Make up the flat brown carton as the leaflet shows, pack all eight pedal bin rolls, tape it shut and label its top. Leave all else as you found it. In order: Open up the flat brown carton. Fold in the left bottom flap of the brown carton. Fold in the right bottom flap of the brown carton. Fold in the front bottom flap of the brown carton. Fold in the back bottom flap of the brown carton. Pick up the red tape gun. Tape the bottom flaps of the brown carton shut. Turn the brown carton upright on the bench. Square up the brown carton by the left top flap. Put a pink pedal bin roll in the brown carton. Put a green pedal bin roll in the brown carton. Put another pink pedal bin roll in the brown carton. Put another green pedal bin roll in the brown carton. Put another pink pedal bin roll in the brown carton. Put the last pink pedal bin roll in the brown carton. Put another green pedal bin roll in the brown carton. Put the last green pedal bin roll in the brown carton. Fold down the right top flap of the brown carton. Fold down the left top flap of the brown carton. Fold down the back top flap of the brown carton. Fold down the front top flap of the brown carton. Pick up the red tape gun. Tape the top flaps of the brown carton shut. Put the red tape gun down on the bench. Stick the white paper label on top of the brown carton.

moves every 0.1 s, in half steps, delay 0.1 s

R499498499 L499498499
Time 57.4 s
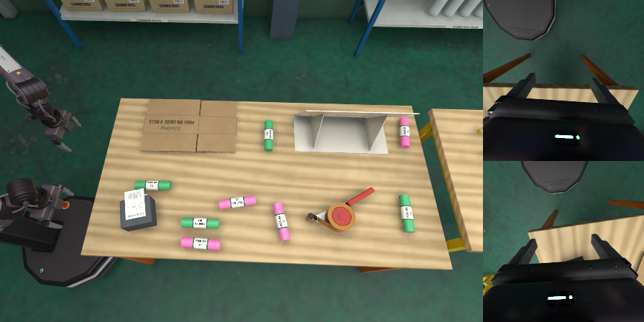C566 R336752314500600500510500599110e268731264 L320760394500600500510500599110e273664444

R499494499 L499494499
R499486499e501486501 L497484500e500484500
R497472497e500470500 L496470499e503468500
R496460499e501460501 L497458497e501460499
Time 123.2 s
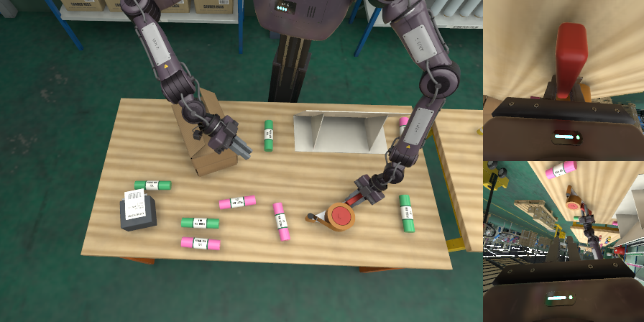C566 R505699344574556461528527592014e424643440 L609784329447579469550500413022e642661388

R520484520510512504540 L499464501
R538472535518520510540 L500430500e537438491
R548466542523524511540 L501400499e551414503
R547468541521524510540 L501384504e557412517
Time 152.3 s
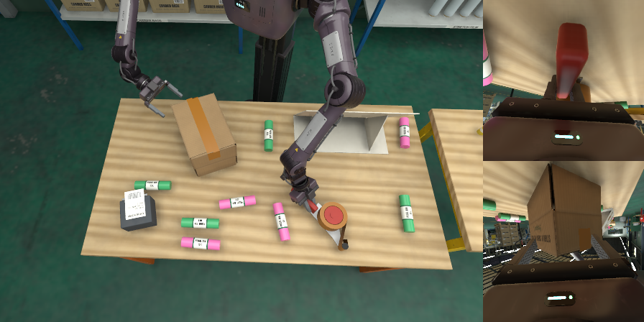C566 R425748425578538449555500584110e397669519 L570784323542579455574500568022e574666381

L501502501500500500540
L501502501500500500540
R503498500 L501500501500500500537
hold
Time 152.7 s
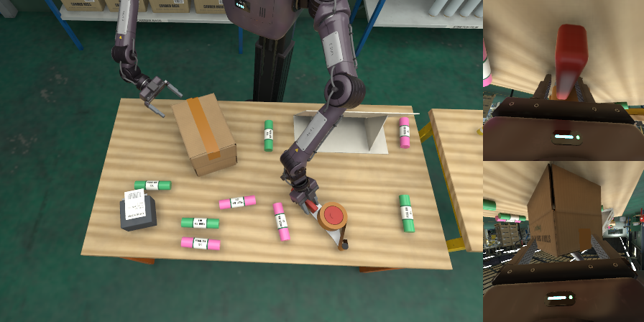C566 R425748425578538449555500584110e397669519 L570785323542579455574500568055e574666381

hold
hold
hold
L494480509
L482450521
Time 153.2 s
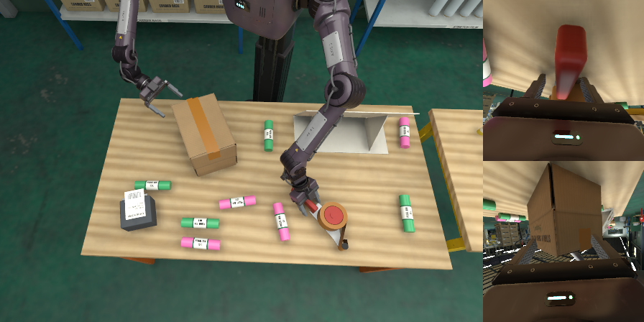C566 R425748425578538449555500584110e397669519 L570785324542579455574500568070e574666381

L472430531500490508500
L468428538501468524500
L465436538503448537540
L461446534507432544500
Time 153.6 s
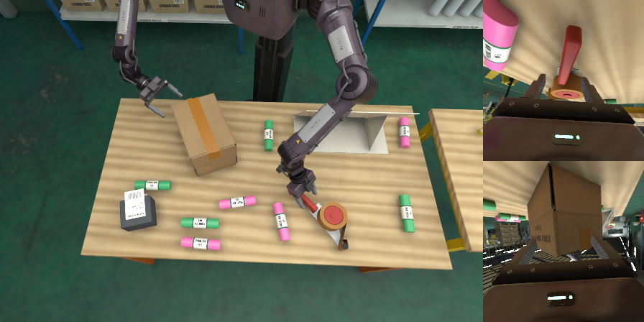C566 R425748425578538449555500584110e397669519 L564772330539583460566506575070e582657380

L456458533510424547500
L449466534513420544500
L444472537517418540500
L442478538520418537500
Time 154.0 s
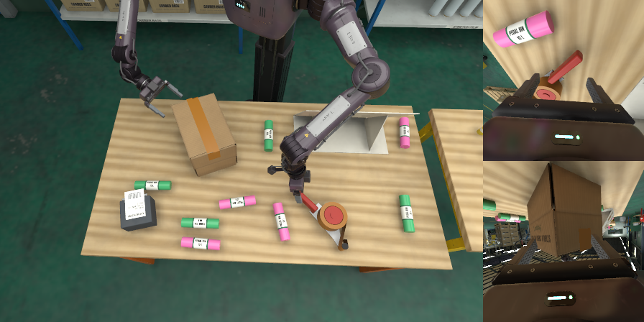C566 R426748425578538449555500584110e397669519 L554762337524596484512513598102e589654382

L441484540523418531500
L438484540527418527500
L436486541530418524500
L435488540535418521500e489516500
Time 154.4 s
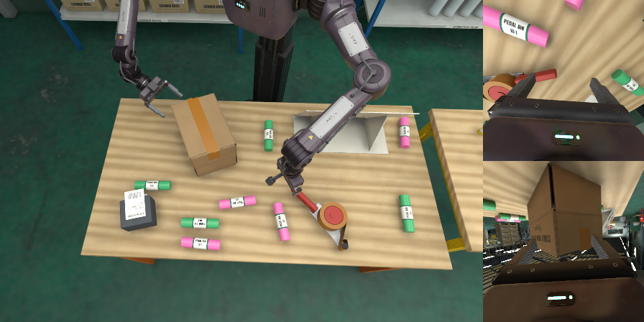C566 R425748425578538449555500584110e397669519 L540758345502599510449492586110e589657383

L435488540540420517500
L436486538542422514500
L436486538547424513500
L435484537551428511500
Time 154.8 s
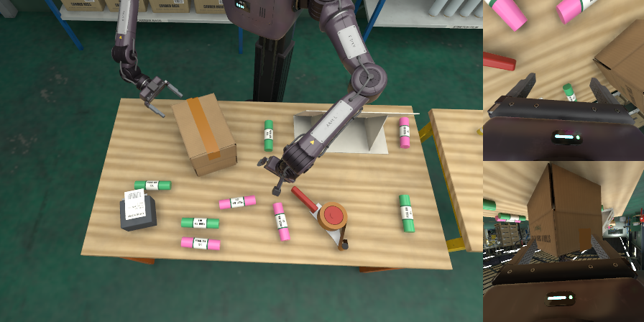C566 R425748425578538449555500584110e397669519 L526755354475591532413464534110e588661383

L435484537555430507500
L436484536561432504500
L438484537565436503500
L438484537568440503500
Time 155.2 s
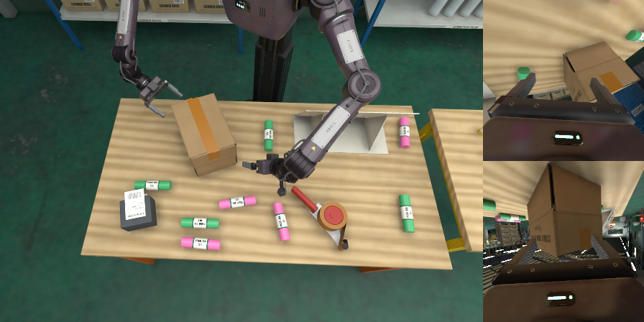C566 R425748425578538449555500584110e397669519 L511752362448572546415460467110e587669385

L438484534571446503500
L439486533572452504500
L456490524557464503500
L482494513525484500500
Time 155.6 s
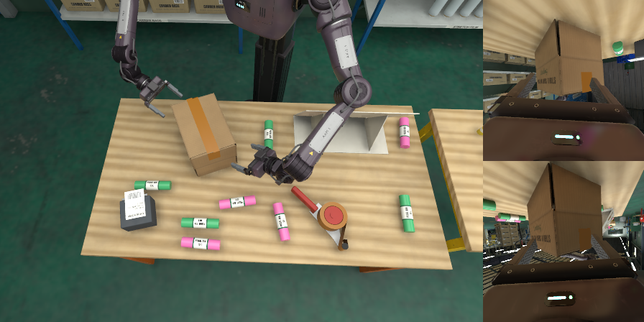C566 R425748425578538449555500584110e397669519 L497749369426544551439491421110e585681390

L496496504506496500500
hold
hold
R517520491 L484518513
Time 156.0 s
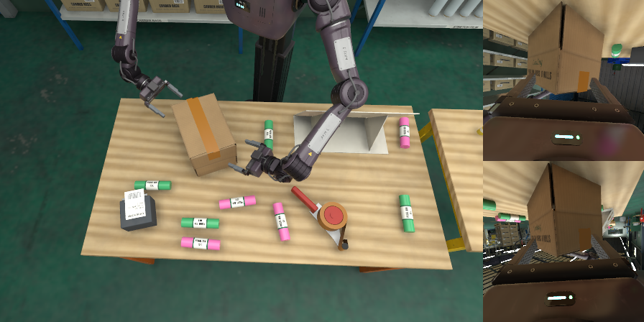C566 R425748425578538449555500584110e397669519 L494748370422537551446501416110e585684391

R534538480 L465536524
R538534476 L459536527
R534522477 L466524523
R532510482e503510480 L470510524
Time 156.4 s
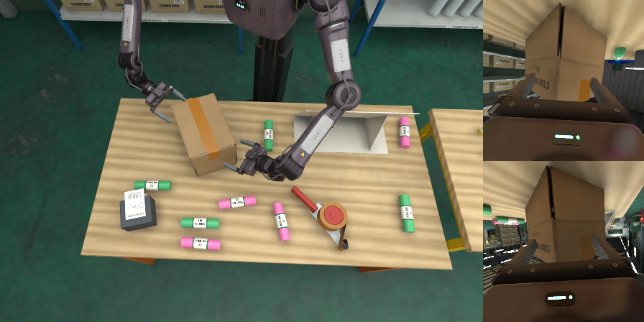C566 R431754421578538449555500584110e398674515 L488754374422537551445501416110e580687392

R530500484500500500497 L475500523499500501497
R520496491 L484496513
L496498504
hold
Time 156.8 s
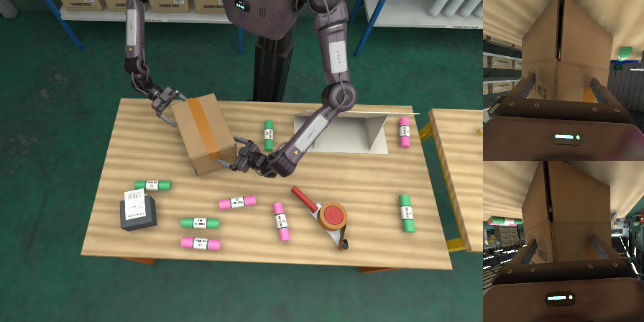C566 R437755417578538450555499584110e398676512 L482756378422537551445500416110e579690394

R500500503500500500497 L501498501500500500497
L503498503
R501498501500500500497 L503498503500500500497
hold
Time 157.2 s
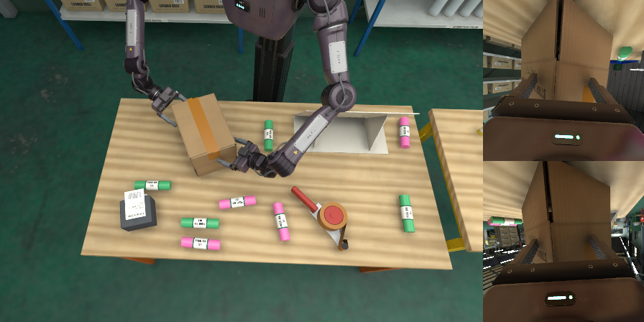C566 R436755417578537450555499584104e398676512 L482756378422537551445500416104e579690394

R501498501500500500497 L503498503500500500497
hold
R503498500499500501497 L500498506500502500497
hold
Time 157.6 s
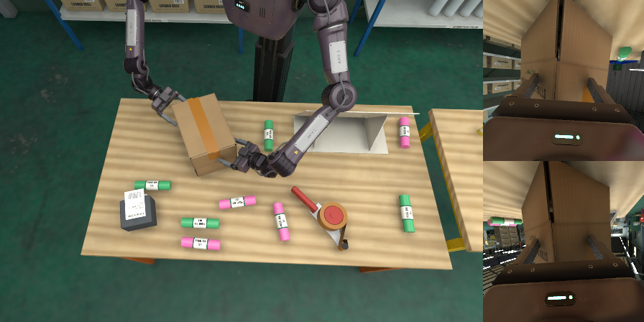C566 R436755418578538450554499584098e398676512 L482756377422537550446500416098e579690394

R503498497500502500497 L499498507500500500497
hold
R506498497499500499497 L499498507500502500497
L499498507
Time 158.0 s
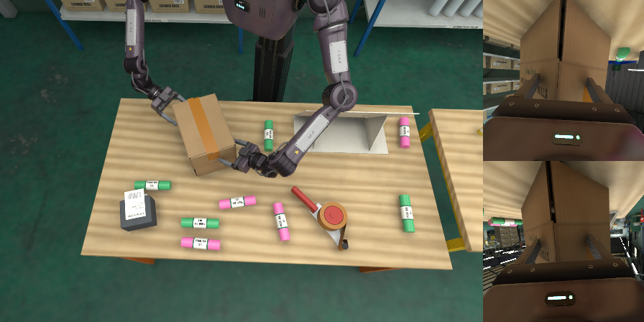C566 R436756418578538450554499584093e398676512 L482756377422538550446500416093e580690394

R506496497500502500497 L497498508501504501497
hold
R507496496499500501497 L496496510500502500497
R507488496 L497488511
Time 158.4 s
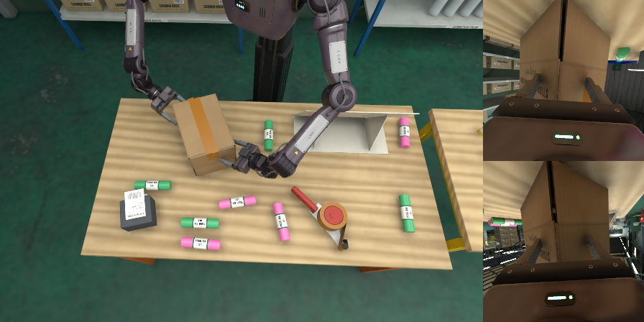C566 R436756418578538450554499584089e398675513 L483756376422538550446500416089e579690393

R508476494499502499500 L497478511501502501497
R508458494 L497462511
R507446496497502500500 L496448513499504501500
R508448494487500507500 L496448513489504509500
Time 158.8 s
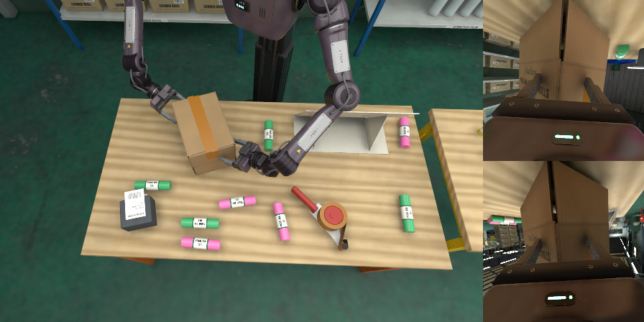C566 R436751418578538450554499584088e397673515 L483751376422538549447500415086e582689394

R510458496475500514500 L497452514477504517500
R511458497465500518500 L499448516470504524500
R511454497460500520500 L499442516466506528500
R510456496458500520500 L499444516465506530500
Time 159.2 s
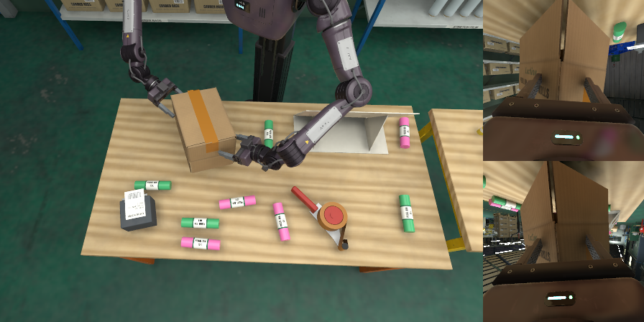C566 R436742418574537444553518583088e397669522 L483740377418537544448482417086e592688397

R511462494455498520500 L497452517463506531500
R510468493453496519500 L497460517465508533500
R510474493453494516500 L499468518465510533500e518492507
R511480491452492517500 L500476517465510533500
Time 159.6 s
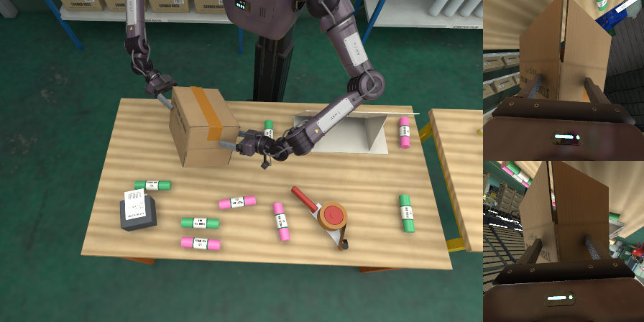C566 R436735418570529435547551572088e397666528 L484730378411528537454449428086e602686401

R511486491453492519500 L500482520466512534500
R511492491455490517500 L500488520466514534500
R511498491453488516500 L500494520465514533500
R511502491452486517500 L499500518463516531500
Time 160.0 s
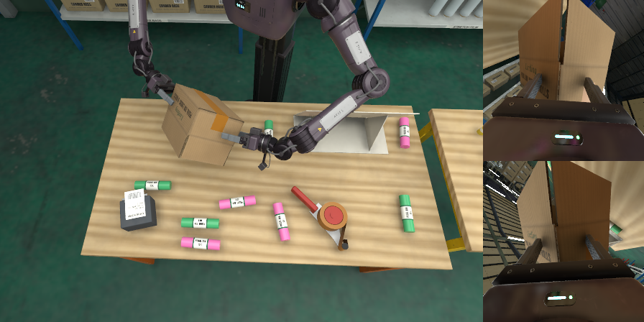C566 R436733418571516432533578553088e398669527 L485726379408514537467422448085e605685403

R511506491453486519500 L499506518463518531500
R511508491456484519500 L499510518462518530500
R511508491458482520500 L499512518462518530500
R513508490456482521500 L499512518462520527500
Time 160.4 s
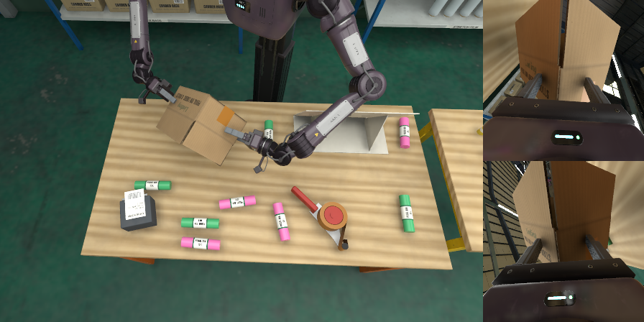C566 R436735417577504437516595526088e399674521 L486726381411503545484405475085e601685400

R513508490458482523500 L499512518460520526500
R511504491459482524500 L500512517459520524500
R510502493459480527500 L500510517458518523500
R511500494459480527497 L500508517456518521500
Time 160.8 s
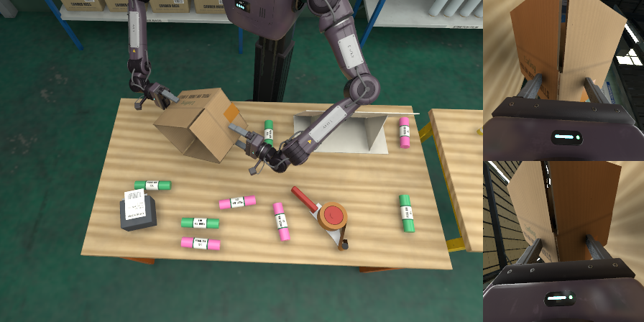C566 R436738416584501447496600496088e399677512 L487729383417499556504400504085e594682394

R511500494460482528500 L503508517455518520500
R511500494462482530500 L501510516455518517500
R511500494463482531500 L501514516455516517500
R511506494465484533500 L500520514455514517500
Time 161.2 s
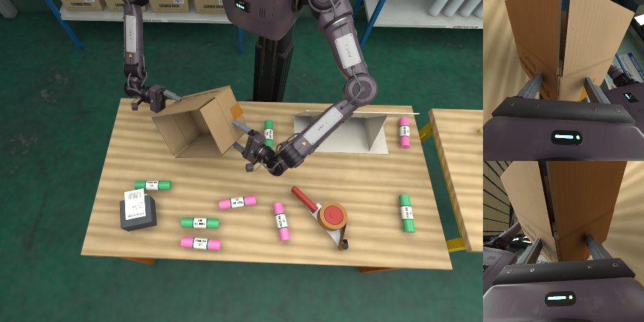C566 R435740415590507457477591467087e398674504 L489731385425505566523409534085e590675388

R511512494465486533500 L500526514453512516500
R511516497465488533500 L499530513453510516500
R514516497465490533500 L499530513453508516500
R514518497465490533500e500476469 L499532513452508517500
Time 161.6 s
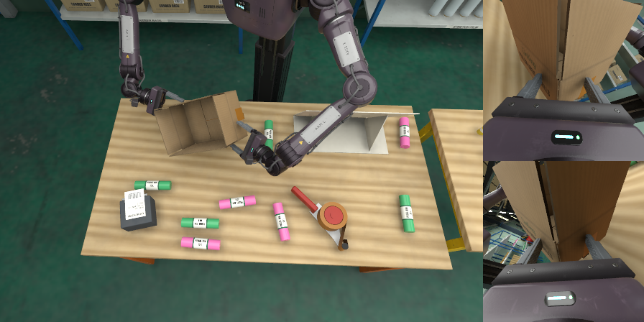C566 R435743414591519462461571442087e396668498 L490737386430518569539429558085e588670385

R514520497462492533500 L499536513452506517500
R514528497463494531500 L497542511453502519500
R516536499463494531500e503504492 L497552511456502519500
R517542500462496530500e504518501 L496558510456502521500
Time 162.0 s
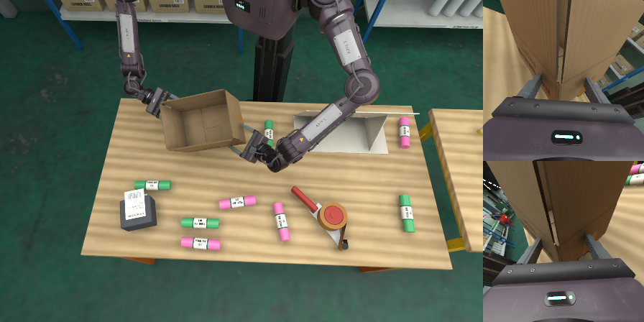C566 R435749414586532460449542424087e396663494 L492745387429531563550459576085e589668385

R516546501462498527500e506526506 L496560510458500523500
R516544501466498523500e508532503 L494554509465498521500
R514538500473498518500e510534501 L493548507472498517500
R514536500484498510500 L493542507483498511500
